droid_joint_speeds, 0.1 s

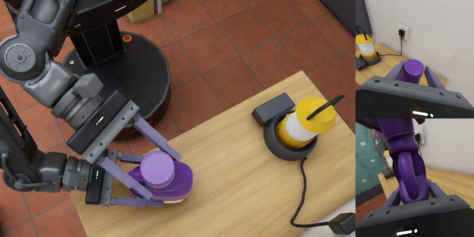R joints 0 51 -19 87 -87 -62 41, 700 -88 68, 52 81 -26, 84 -54 0, 73. L joints -38 60 8 63 90 -71 -80, 708 -87 216, 82 37 -44, 41 -91 0, 66. Torso joints 535. Camera 793 -115 687, -30 20 -93, 49 87 3

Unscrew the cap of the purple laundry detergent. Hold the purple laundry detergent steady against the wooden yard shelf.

[0.00, 0.00, 0.00, 0.00, 0.00, 0.00, 0.00, 0.42, 0.24, -0.60, 0.03, 0.96, -0.34, 0.80, 0.05, 0.38, 0.000]
